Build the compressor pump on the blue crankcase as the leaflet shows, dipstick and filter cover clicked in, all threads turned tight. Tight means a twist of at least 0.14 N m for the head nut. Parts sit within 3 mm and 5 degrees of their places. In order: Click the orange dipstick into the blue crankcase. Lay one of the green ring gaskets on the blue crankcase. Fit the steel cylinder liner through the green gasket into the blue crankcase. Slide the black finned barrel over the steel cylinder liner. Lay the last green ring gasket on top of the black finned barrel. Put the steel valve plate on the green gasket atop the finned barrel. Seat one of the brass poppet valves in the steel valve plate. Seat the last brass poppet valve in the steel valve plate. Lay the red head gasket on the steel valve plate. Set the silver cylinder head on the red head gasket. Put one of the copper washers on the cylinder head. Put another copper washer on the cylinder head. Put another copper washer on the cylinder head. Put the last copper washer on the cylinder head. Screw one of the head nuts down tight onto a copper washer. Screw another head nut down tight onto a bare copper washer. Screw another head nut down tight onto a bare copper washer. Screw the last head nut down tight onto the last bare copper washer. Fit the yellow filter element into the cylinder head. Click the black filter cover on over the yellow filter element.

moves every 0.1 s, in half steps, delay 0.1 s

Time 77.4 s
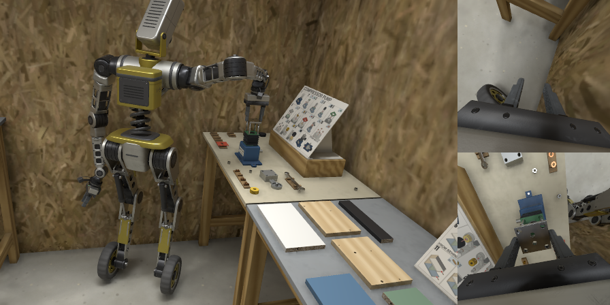C522 R545615644500600500404500474060e514547580 L328763659457589486461496592040e348642673

R500530502
R500538500
R500544500
R500542500
R500534500
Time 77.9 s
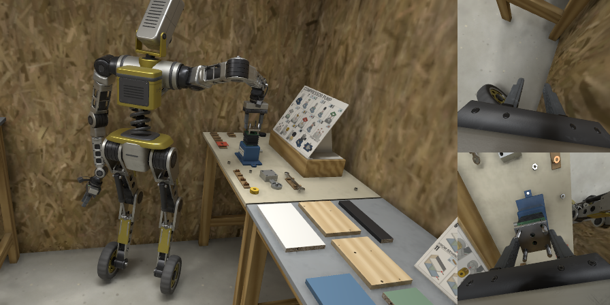C522 R545626644500600500404500473060e516548581 L328763659457589486461496592040e348642673

R500518500
hold
hold
R500502500500500500510
hold
hold
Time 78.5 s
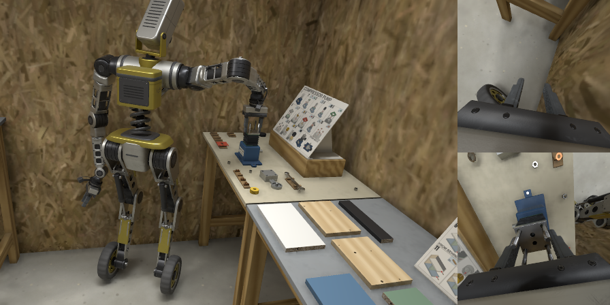C522 R545629644500600500404500473070e518549582 L328763659457589486461496592040e348642673

hold
R500486500e495504495
R500462500e488500490
R500444500e484494489
R500436500
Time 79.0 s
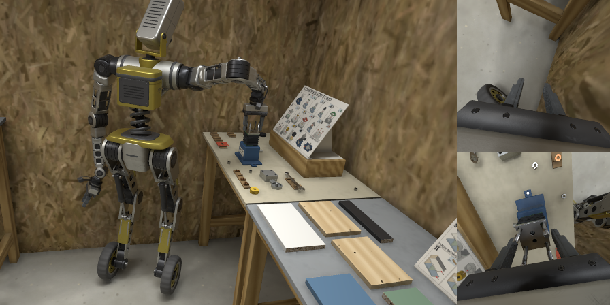C522 R545627644500600500404500473070e517549581 L328763659457589486462496592040e348642673

R501438504500502500500
R502446510500504500500
R503458530502510502500
R508470557504520501500
R512496581504528501500
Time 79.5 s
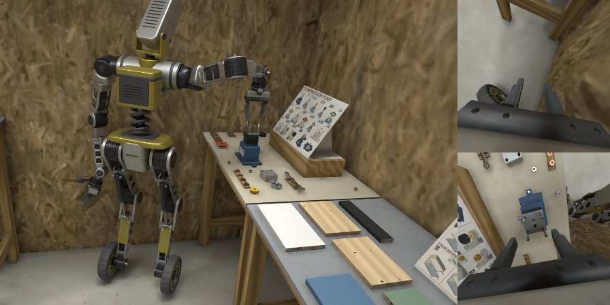C522 R546610647500600501403500477070e516546582 L328763659457589486461496592040e348642673

R515530595504532501500
R515554599506532499500
R515570595508532499500
R514576591508532499500
R514580589506532499500
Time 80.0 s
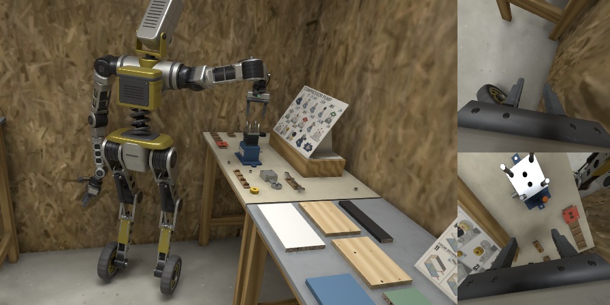C522 R550619672500600506400500506070e534550600 L328763659457589486461496592040e348642673

R514580589506530499500
R514580589506530497500
R514578589506530497500
R515576585506528497500
R513566571505524495500
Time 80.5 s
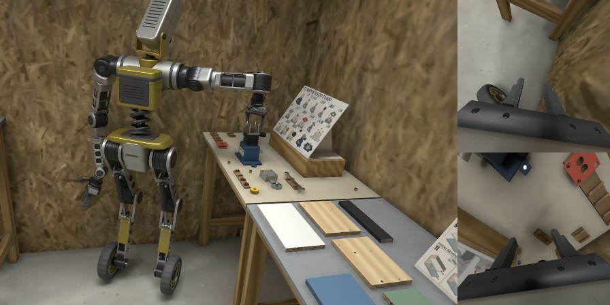C522 R553641697503599510407499536070e546567622 L328763659457589486461496592040e348642673

R509548553503518495500
R508528531504512497500
R504512511
hold
R500500500
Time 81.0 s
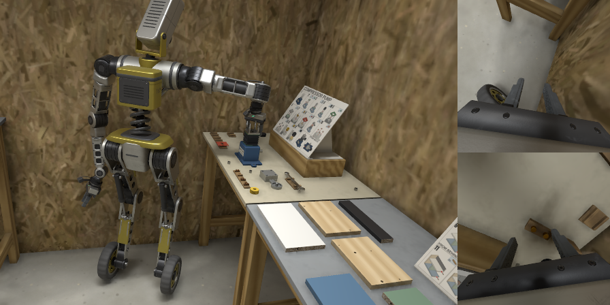C522 R555652709507599512413500549070e548578633 L328763659457589486461496592040e348642673

hold
R500512500500500500460
R500532502500500500460
R500542502500498500464
R500536500
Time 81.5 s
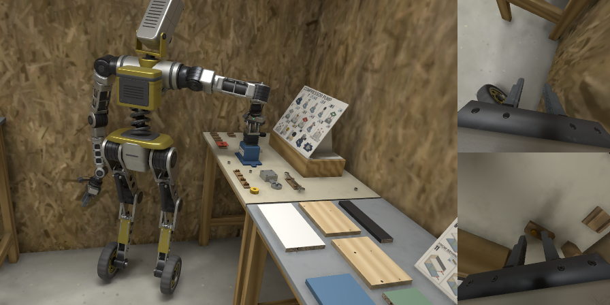C522 R555657709507599512413500549025e548579634 L328763659457589486461496592040e348642673

R500524500500500500500
R500510500
hold
hold
R500500500500500500475
hold
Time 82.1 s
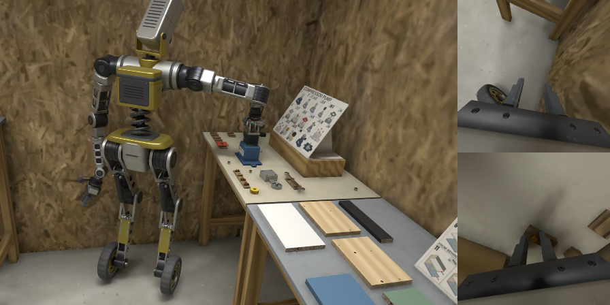C522 R555661709507599512413500549025e547581635 L328763659457589486461496592040e348642673

hold
hold
R500486498500502500500
R500462498
R499438482500518500500
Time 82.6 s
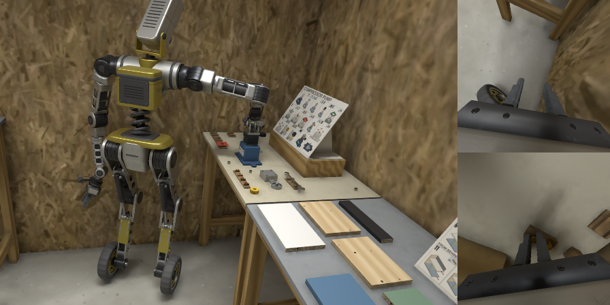C522 R555660709507599512413500549012e547581635 L328763659457589486461496592040e348642673

R496424456500544500500
R492418434500566500500
R490414421500580500500
R491416412498588502500e481438426
R488420407498594502500
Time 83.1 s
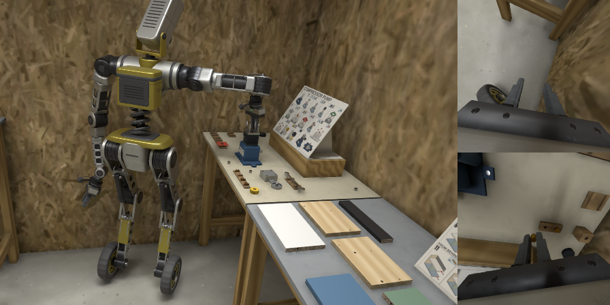C522 R554639696512599508444500583012e546566622 L328763659457589486461496592040e348642673

R487424403500598502500
R487426401500598500500
R486426399498598500500
R486430399498600502500e443458429
R485442401500600502500e437464432
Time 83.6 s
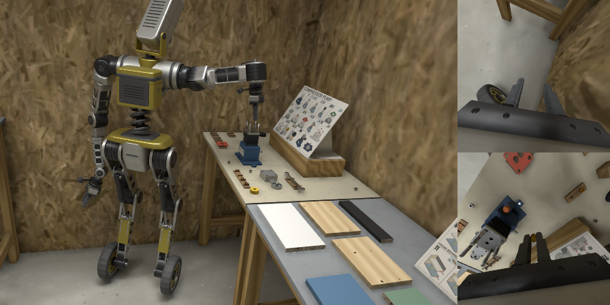C522 R550618669514599496532500595012e535550601 L328763659457589486461496592040e348642672

R485466403498600502500e434466438
R485488413498588500500e439470452
R488504431500570500500e449480462
R492524455500548500500
R496544478498524500500
